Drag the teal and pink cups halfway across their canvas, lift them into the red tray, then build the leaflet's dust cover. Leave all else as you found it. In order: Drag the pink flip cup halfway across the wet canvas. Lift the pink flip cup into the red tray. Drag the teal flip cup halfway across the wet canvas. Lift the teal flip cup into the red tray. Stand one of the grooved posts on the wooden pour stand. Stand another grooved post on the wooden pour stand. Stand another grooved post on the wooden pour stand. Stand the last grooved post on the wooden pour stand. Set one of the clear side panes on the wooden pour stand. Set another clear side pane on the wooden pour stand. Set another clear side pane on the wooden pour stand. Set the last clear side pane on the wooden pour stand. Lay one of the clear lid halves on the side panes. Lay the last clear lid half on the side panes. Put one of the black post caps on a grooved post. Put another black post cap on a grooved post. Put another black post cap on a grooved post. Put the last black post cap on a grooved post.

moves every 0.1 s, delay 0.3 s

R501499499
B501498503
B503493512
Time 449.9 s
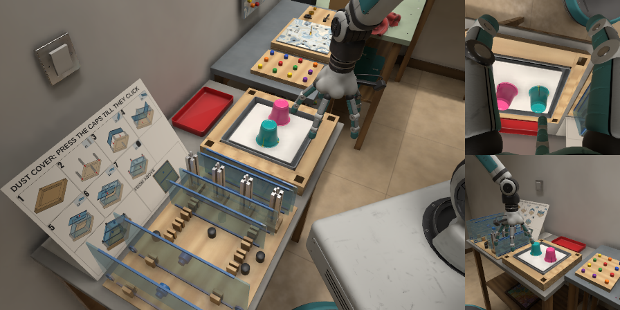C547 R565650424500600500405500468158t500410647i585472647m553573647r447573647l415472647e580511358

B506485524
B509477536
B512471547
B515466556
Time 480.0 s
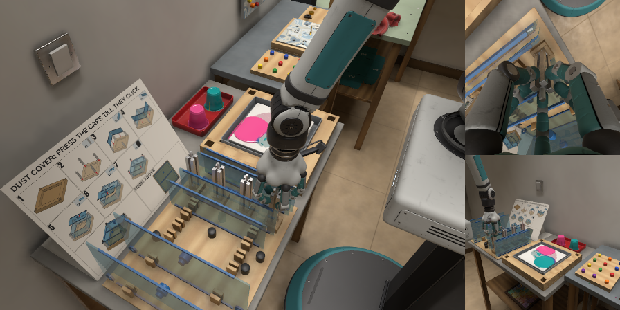C547 R527663368500600500453500412028t500482647i519494647m514520647r486519647l481494647e572509367

Rt500521487i471509480m484478482r517476482l528509481
Rt500531477i459513464m476467467r524466467l540513465
Rt500534474i457513459m476465463r523465465l543514459
Rt500533474m483466468r519465467l542512460
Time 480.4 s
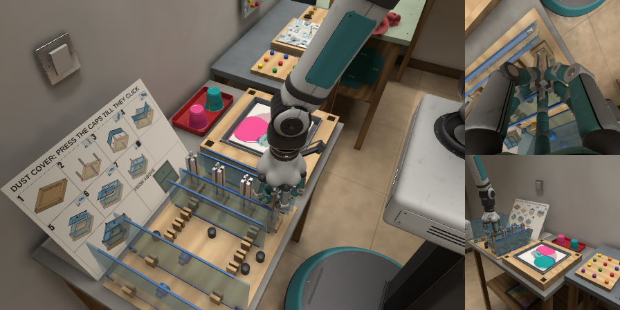C547 R527664368500600500453500412022t500483646i516496646m511517646r490517645l482494646e572509367

Ri457511459
R501496500t500532475m485465469r517465468
R501491500m486465469
R501483500
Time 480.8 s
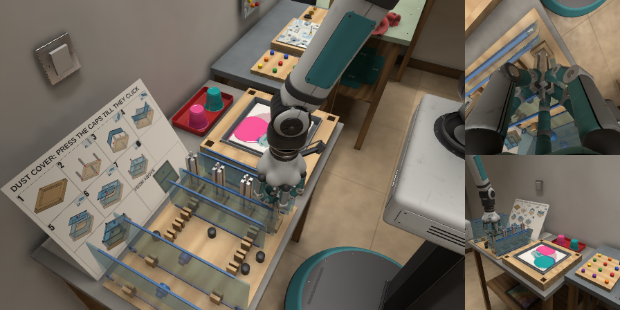C547 R527663368500600500453500412018t500484646i516496646m506517643r493516644l483495645e572509367

R502474500m487465470r516465468
R501463501
R501455501t500533474i457511458m488464470r515464468l542513459
R501452505
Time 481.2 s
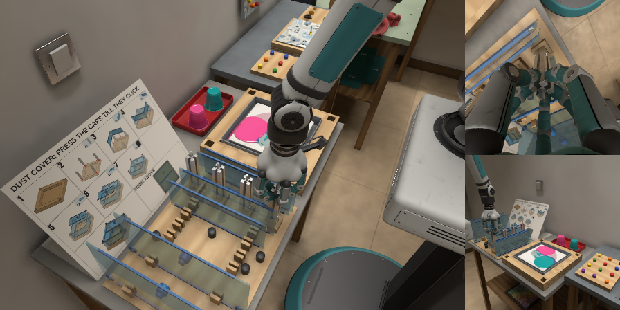C547 R527657368500600500453500412018t500484646i516496646m506516643r493516644l483495646e578506366

R501455511m489464470r514464469
R500465522
R498476533m490463471r513464470
R497486544
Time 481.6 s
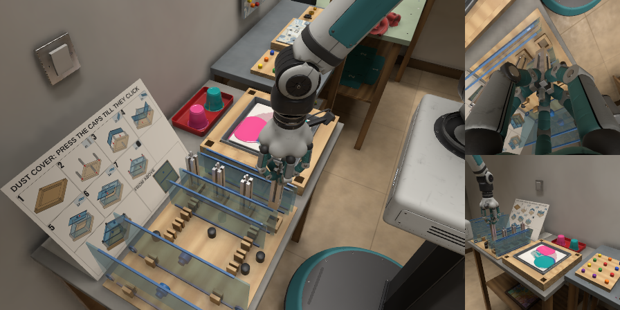C547 R527636371499600500453500412018t500484646i516496646m506516644r493516644l483495645e596500367

R497493552501500500500i457512457m491463471r512464470
R497497555
R497499555t500533473m492463471l542514458
R496501555m493463472r511464471
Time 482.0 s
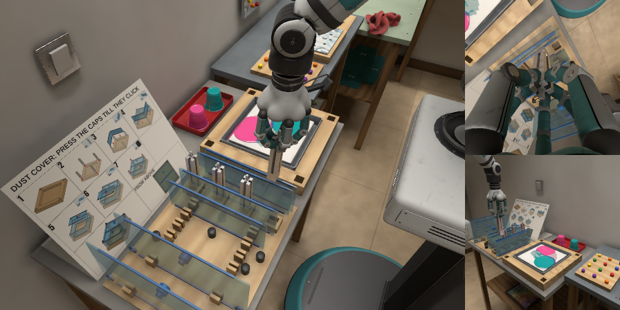C547 R526631387500600500453499412018t500484646i516496646m506516644r493516644l483495645e599499370

R496504556
R497506556
R497507555i456512456m494462472r509463471
R497507555
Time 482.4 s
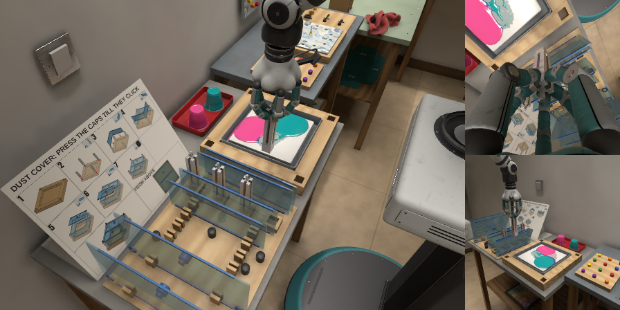C547 R523632413500600500453500412018t500484646i516496646m507516644r492516644l483495645e593502377

R497506555m495462473r509463472
R497506555
R497506554m496462473r508463472l543514457
R497507554501500500500
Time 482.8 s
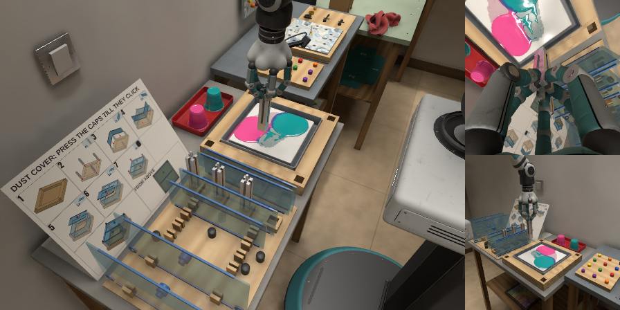C547 R522635437500600500453500412018t500484646i516496646m507516644r492516644l483495645e585506388

R497507554m497461473r507463473
R497508553
R497510553501500500500
R497512552t499534473i457512457r506462473
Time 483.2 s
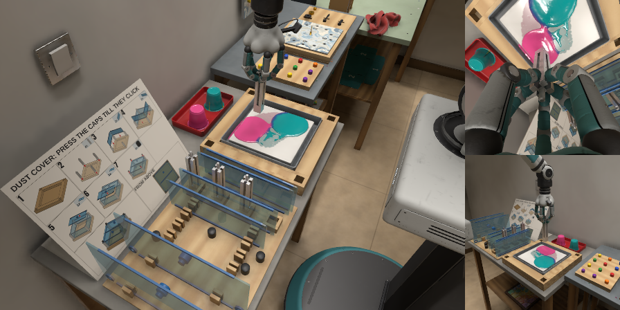C547 R520638460500600500453500411018t500484646i516496646m507516644r492516644l483495645e579514401

R497514552
R497515550i456512456m498462474r505462473l543514456
R498516547
R498517539
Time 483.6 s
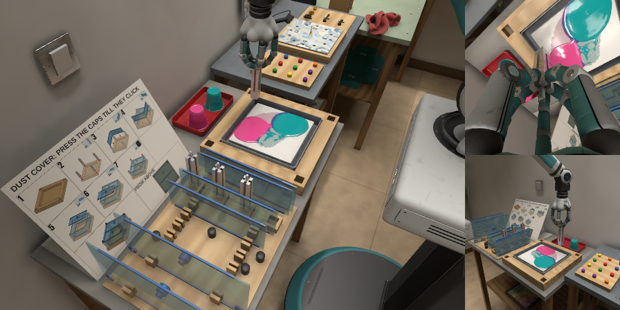C547 R518643480500600500453500412018t500484646i516496646m507516644r492516644l483495645e574525414

R499516529
R499512517
R500507508
R500503502
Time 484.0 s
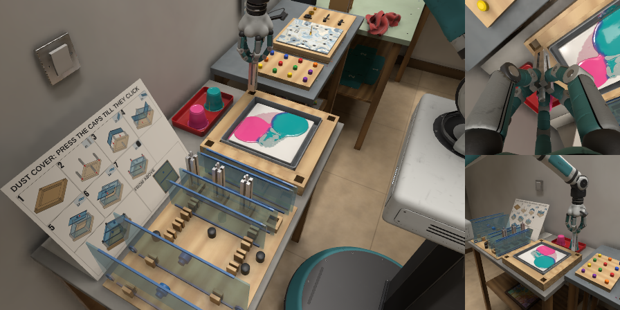C547 R517651498500600500453500412018t500484646i516496646m507516644r492516644l483495645e571539425

R501500499501500500500
hold
Rt499534472r504462473l544513455
hold
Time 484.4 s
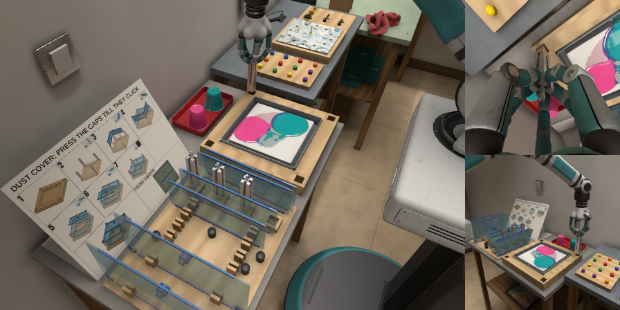C547 R517653499500600501453501412018t500484646i516496646m507516644r492516644l483495645e570541427

hold
R501499498m498463475l543513457
hold
hold
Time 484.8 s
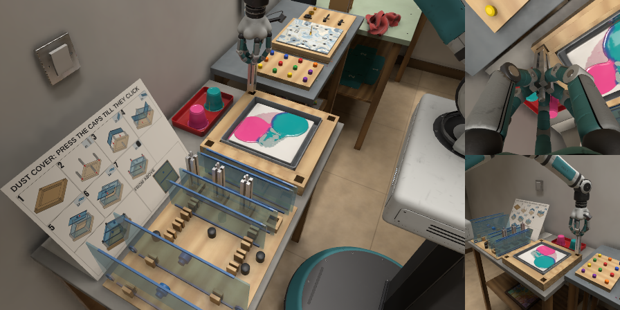C547 R517653499500600501453501412018t500484646i516496646m507516644r492516644l483495645e571541427

R500498499
hold
Rt499534472i456511455r505463474l544513456
R501500500
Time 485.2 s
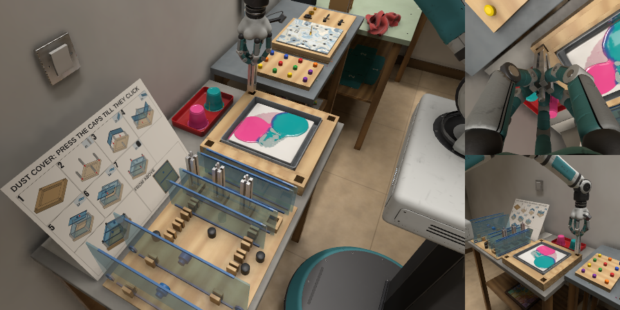C547 R517653499500600501453501412018t500484646i516496646m507516644r492516644l483495645e570541426

R502502501499499500500
R503504501t499534472i456511457m499463476l543513457
R503505500499499500500
R501504500t499534472l544513456
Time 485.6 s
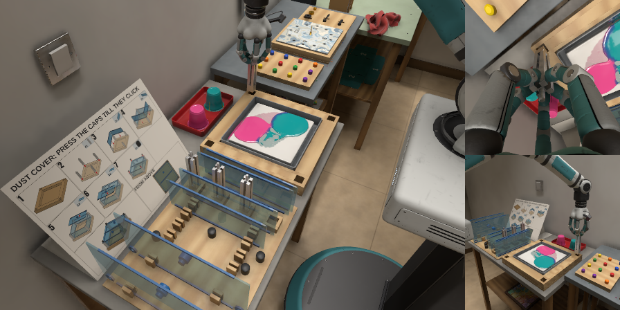C547 R517653499500600500454501411018t500484646i516496646m507516644r492516644l483495645e570542427

R501504500
R501504499
R501505499
R501505499
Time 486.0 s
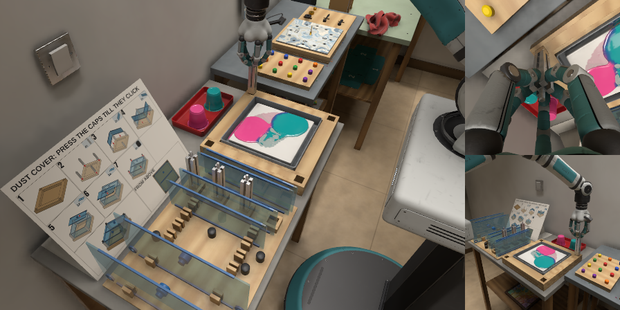C547 R518656500501600499455500411018t500484646i516496646m508516644r492516644l483495645e570543428

R500505499
R500504499
R501504499
R501504499t499534471i456510456r504463475l544512456
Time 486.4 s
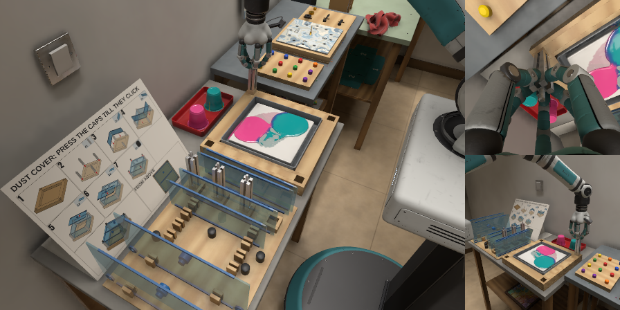C547 R518658500501600499455500411018t500484646i516496646m508516644r492516644l483495645e570545428

R501505499
R501505500
R501505500i456510457m499464477l543512458
R501504499
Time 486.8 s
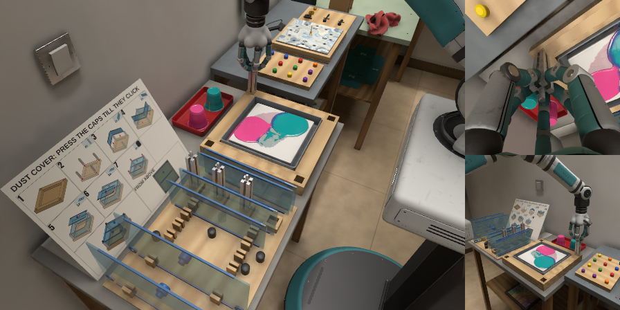C547 R518661499500600500455500411018t500483646i516495646m508516644r492515644l483495645e569546429

Rt499535471r504464476l544512457
hold
hold
Rt499526482i465509473m496473484r507473483l534509473
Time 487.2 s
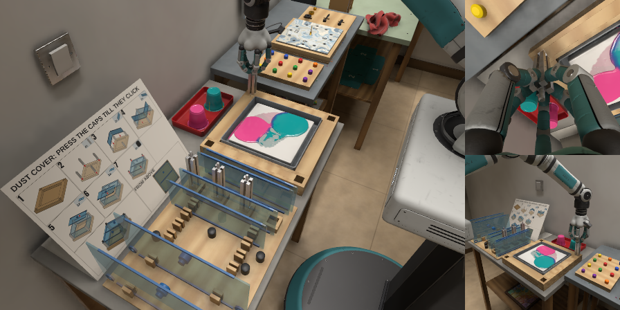C547 R518663499500600499455500411018t500484646i516495646m508516644r492515644l483495645e569547429

Rt500508496i488502494m499493497r502492497l512503494
Rt500499500i499500500m501500500r499500500l501500500
R500498499i500500499m501500500r499500500l500500499
R500496499t500500499i500500499m501500499r499500499l500500499
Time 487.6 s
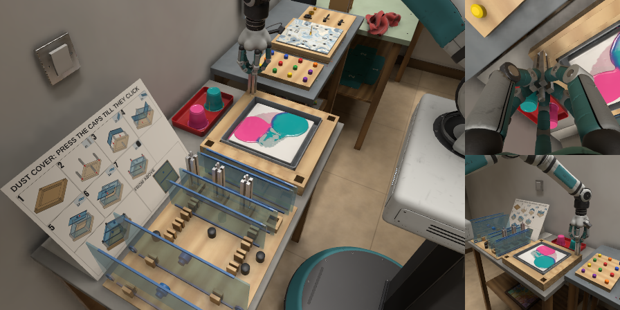C547 R518663500500600500455500411019t500483646i517495646m507516644r492516645l483495646e569547429

R501492500t500500499i500500499m501500499l500500499
R501481499t500498499i502499499m503502499r497502499l498499499
R501471497t500493500i508497500m507506501r493506501l493498500
R500466490t500487500i512495500m510509502r490510502l489496500
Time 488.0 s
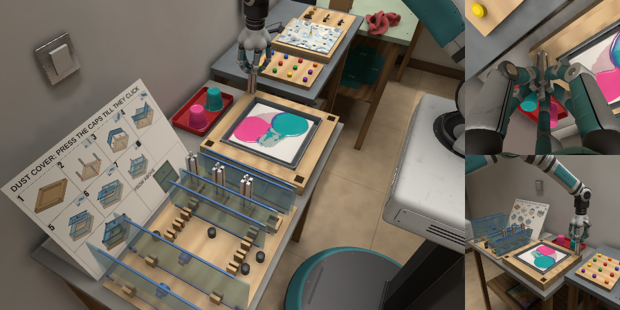C547 R517661500501600500455500411024t500480646i519495647m508518644r491518645l481494646e569546429

R500469481t500487500i512495500m510510502r490510502l488496501
R498478468t500491500i509497500m507508501r493508501l491497500
R498488457m504504501r497503501l495498501
R497496448m501501501
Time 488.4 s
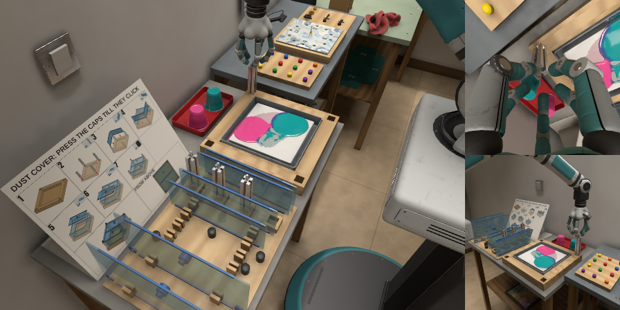C547 R517649496500600500455500411047t500468646i529490646m518526646r482526646l471491646e571537424

R497500445
R497502443m500499500
R497502443
R497502444
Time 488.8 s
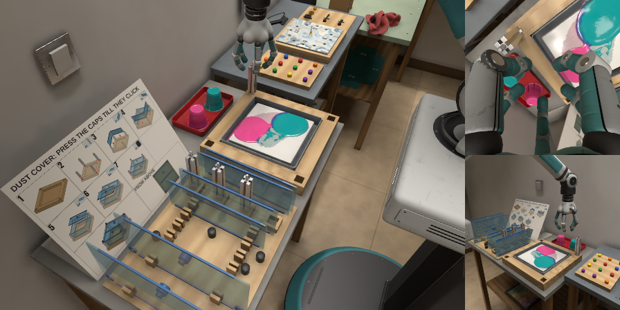C547 R516647472500600500455500411056t500464646i534489646m521530647r479529647l466489647e572526413

R497502444500501501500
R497502444
R498501444
R498501444
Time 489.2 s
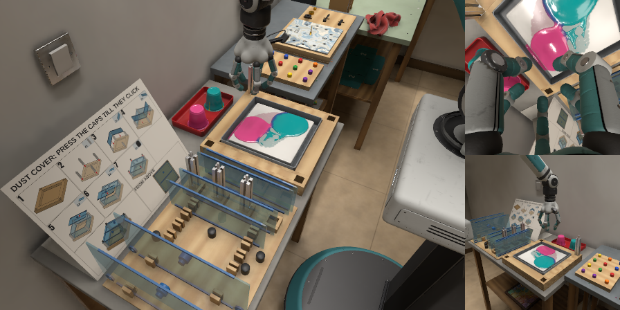C547 R514648448500600501454501411056t500464646i534489646m521529647r479529647l466489647e573518402

R497502444499500500500
R497502445
R497502445
R497502444
